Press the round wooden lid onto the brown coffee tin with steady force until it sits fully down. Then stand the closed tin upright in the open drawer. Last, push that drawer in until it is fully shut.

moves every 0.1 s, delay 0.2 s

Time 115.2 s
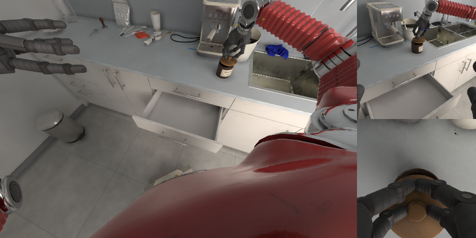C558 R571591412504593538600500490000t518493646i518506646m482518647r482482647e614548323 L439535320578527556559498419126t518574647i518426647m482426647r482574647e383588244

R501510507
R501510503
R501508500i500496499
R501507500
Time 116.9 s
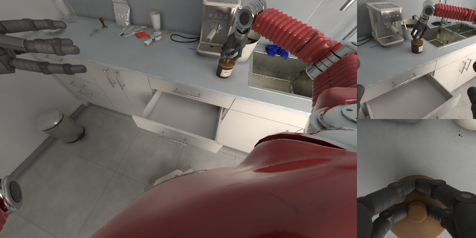C558 R571597416504593537600500490000t518492646i518505646m482518646r482482646e612550324 L439535320578527556559498419126t518574647i518426647m482426647r482574647e383588245

R500492498
hold
hold
hold
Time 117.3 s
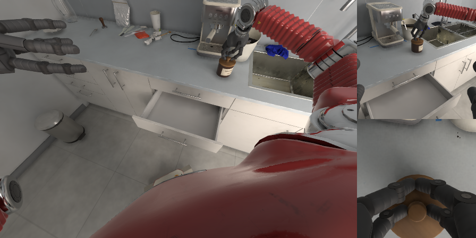C558 R571595416504593537600500491000t518492646i518505646m482518647r482482647e612550324 L439535320578527556559498419126t518574647i518426647m482426647r482574647e383588244

hold
hold
hold
hold
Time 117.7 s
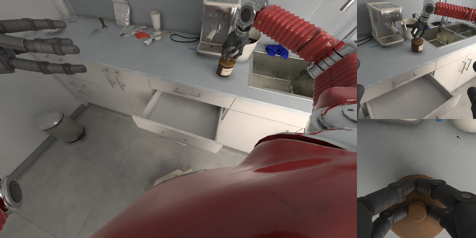C558 R571595416504593538600500490000t518492646i518505646m482518647r482482647e612550324 L439535320578527556559498419126t518574647i518426647m482426647r482574647e383588244

hold
hold
hold
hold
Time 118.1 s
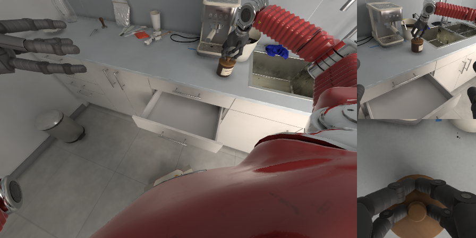C558 R571595416504593538600500490000t518492646i518505646m482518647r482482647e612550324 L439535320578527556559498419126t518574647i518426647m482426647r482574647e383588244

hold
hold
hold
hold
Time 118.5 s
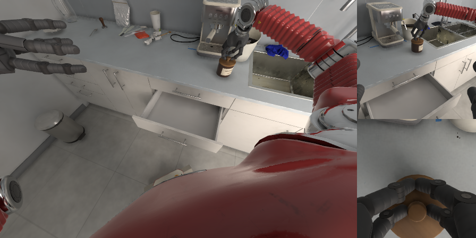C558 R571595416504593538600500490000t518492646i518505646m482518647r482482647e612550324 L439535320578527556559498419126t518574647i518426647m482426647r482574647e383588244

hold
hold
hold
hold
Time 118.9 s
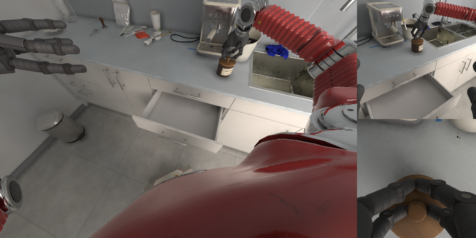C558 R571595416504593538600500490000t518492646i518505646m482518647r482482647e612550324 L439535320578527556559498419126t518574647i518426647m482426647r482574647e383588244

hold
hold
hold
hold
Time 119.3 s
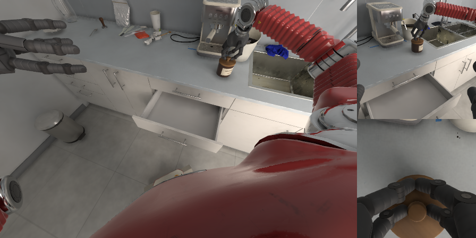C558 R571595416504593538600500490000t518492646i518505646m482518647r482482647e612550324 L439535320578527556559498419126t518574647i518426647m482426647r482574647e383588244

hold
R501500499
R501503499
R500504499
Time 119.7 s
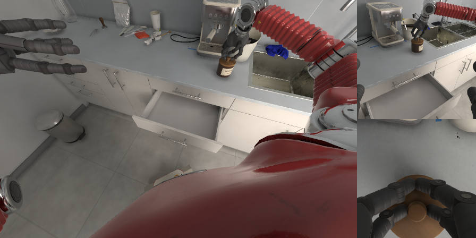C558 R571595416504593538600500490000t518492646i518505646m482518647r482482647e612550324 L439535320578527556559498419126t518574647i518426647m482426647r482574647e383588244

R500503499
R500501499
hold
hold
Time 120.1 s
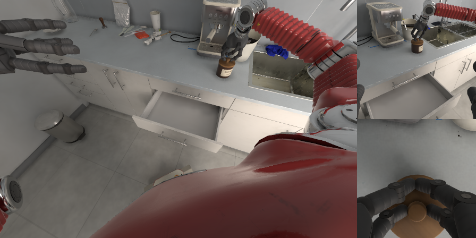C558 R571597416503593538600500490000t518492646i518505646m482518647r482482647e613550324 L439535320578527556559498419126t518574647i518426647m482426647r482574647e383588244

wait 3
Ri500497498
R500497500t500492502i500508502m500503501r500497501
R500496500t500466505i500534505m500525503r500475503
R500496499t500451503i500555502m500543501r500456501
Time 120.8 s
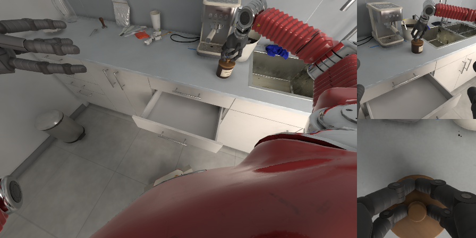C558 R572597416504593538600500490000t518492646i518505646m482518647r482482647e613550324 L439535320578527556559498419126t518574647i518426647m482426647r482574647e383588244

R500497498t500453498i500551498m500542498r500458498
R501497498t500471495
R501497498
R500497497t500496499
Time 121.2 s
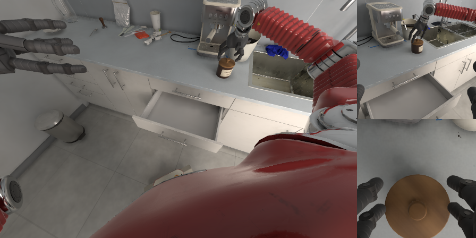C558 R571596416504593538600500491102t518440649i518558649m482559648r482440648e613550324 L439535320578527556559498419126t518574647i518426647m482426647r482574647e383588244

R500498495
R500499494t500501500
R500500493
R499499494
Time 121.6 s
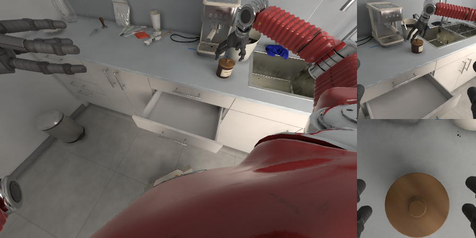C558 R572595415504593538600500490117t518433647i518566647m482566647r482434647e613550323 L439535320578527556559498419126t518574647i518426647m482426647r482574647e383588244

R500499495
R500499495
R500499496
R500499497
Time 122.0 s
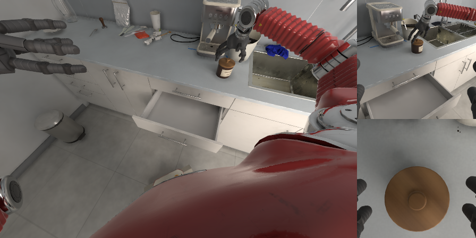C558 R571596412504593538600500490116t518434647i518566647m482566646r482434646e615549322 L439535320578527556559498419126t518574647i518426647m482426647r482574647e383588244

hold
hold
hold
R500502499t500504500i500497500m500496500r500504500
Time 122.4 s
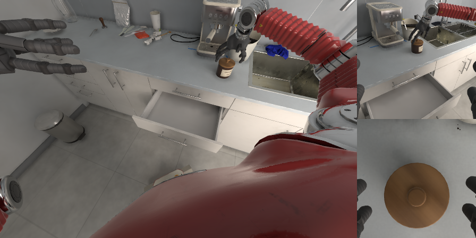C558 R571596411504593538600500490116t518434647i518566647m482566646r482434646e615549322 L439535320578527556559498419126t518574647i518426647m482426647r482574647e383588244

R501507499t500505500i500495500m500495500r500505500
R501513499m500495500r500505500
R501518500t500503500i500496500m500495500r500505500
R500520500i500496500m500495500r500505500
R500521499t500502500i500496500m500495500r500505500
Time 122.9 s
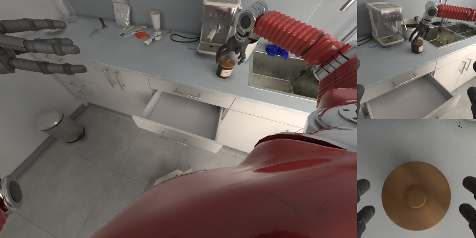C558 R571600411504593537600500491106t518439647i518561647m482561647r482439646e615550321 L439535320578527556559498419126t518574647i518426647m482426647r482574647e383588244

R500521499t500503500i500496500m500495500r500505500
R501519499t500503500i500496500m500495500r500505500
R501516499t500503500i500495500m500495500r500506500
R500510499t500504500i500495500m500495500r500506500
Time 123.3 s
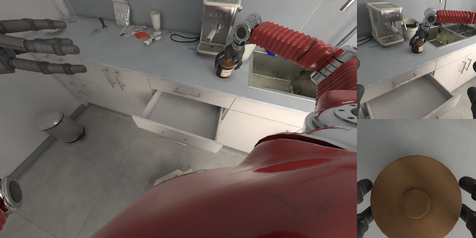C558 R571609411504593537600500490098t518442647i518557647m482555646r482445646e615553321 L439535320578527556559498419126t518574647i518426647m482426647r482574647e383588244

R500505499t500504500i500495500m500494500r500506500
Rt500504500i500495500m500494500r500505500
Rt500504500i500495500m500495500r500506500
Rt500504500i500495500m500499500r500501500
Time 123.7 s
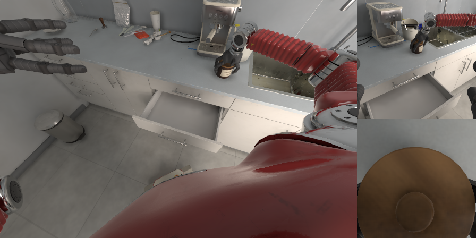C558 R571614411503593538600500491088t518447647i518551647m482549646r482452646e615554321 L439535320578527556559498419126t518574647i518426647m482426647r482574647e383588244

Rt500504500i500495500
Rt500504500i500501500
Rt500502500i500496500m500495500r500506500
Rt500508500i500487500m500486500r500514500
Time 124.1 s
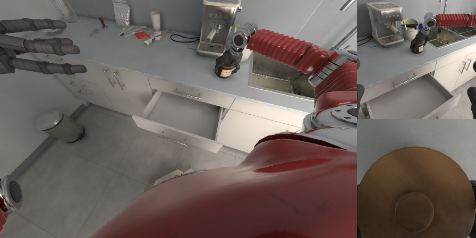C558 R571614411504593538600500490081t518451647i518548647m482548646r482452646e615554321 L439535320578527556559498419126t518574647i518426647m482426647r482574647e383588244

Rt500513499i500477498m500477498r500522498
Rt500515500i500477498m500476498r500523498
hold
R500498500
R500495500t500514499i500478497
R500490499
R498483498
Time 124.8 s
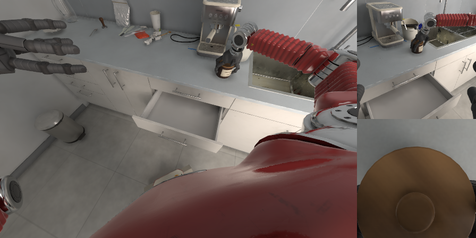C558 R571614411504593537600500490078t519453647i518546647m482546647r482454646e615554321 L439535320578527556559498419126t518574647i518426647m482426647r482574647e383588244

R495478497
R490478496
R487481495
R488485496
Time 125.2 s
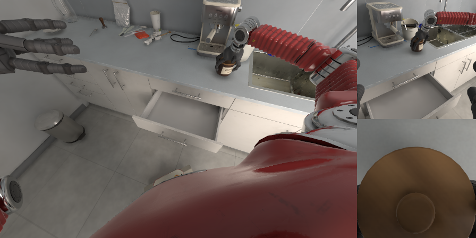C558 R570607411503593538600500491077t519453647i518546647m482546647r482454646e615552321 L439535320578527556559498419126t518574647i518426647m482426647r482574647e383588244

R492490496
R496494498
hold
hold
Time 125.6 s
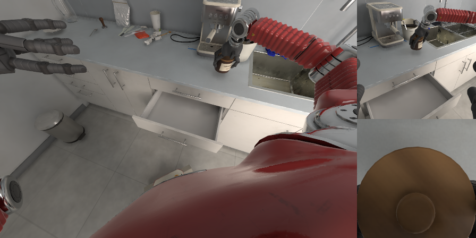C558 R566603409504593538600500490077t519453647i518546647m482546647r482454646e614552322 L439535320578527556559498419126t518574647i518426647m482426647r482574647e383588244

hold
hold
R493498497
R485498494e495500505
R472499490500499500500e492502507
